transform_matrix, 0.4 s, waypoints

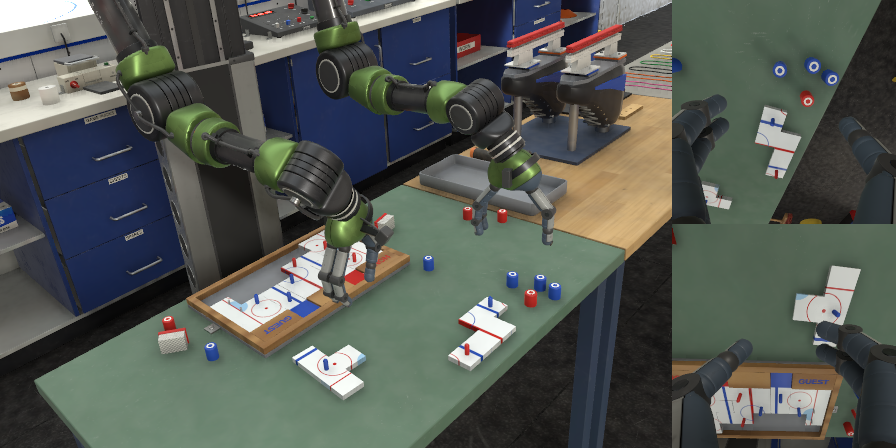R 549 14 131, 0 0 -100, 39 -92 0, 58, tips 0 -38 145, 12 37 147, -12 37 146. L 576 327 135, 1 0 -100, 89 46 1, 103, tips 0 61 146, 12 -59 147, -12 -59 147. Base. Camera 1330 -376 693, -81 38 -46, 47 88 -10
right matrix: 0.921 0.390 0.003 0.549 0.390 -0.921 0.000 0.014 0.003 0.002 -1.000 0.131; gripper: 0.058; thumb: 0.000 -0.038 0.145; index: 0.012 0.037 0.147; middle: -0.012 0.037 0.146
left matrix: -0.464 0.886 0.008 0.576 0.886 0.464 -0.003 0.327 -0.006 0.006 -1.000 0.135; gripper: 0.103; thumb: 0.000 0.061 0.146; index: 0.012 -0.059 0.147; middle: -0.012 -0.059 0.147
base: 0.000 0.000 0.000

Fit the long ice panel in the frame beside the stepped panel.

right matrix: 0.921 0.390 0.003 0.550 0.390 -0.921 -0.001 0.015 0.002 0.002 -1.000 0.131; gripper: 0.059; middle: -0.012 0.037 0.147
left matrix: -0.465 0.885 0.006 0.576 0.885 0.465 0.005 0.327 0.002 0.008 -1.000 0.134; gripper: 0.104; index: 0.012 -0.060 0.147; middle: -0.012 -0.060 0.147
base: -0.003 0.018 -0.174
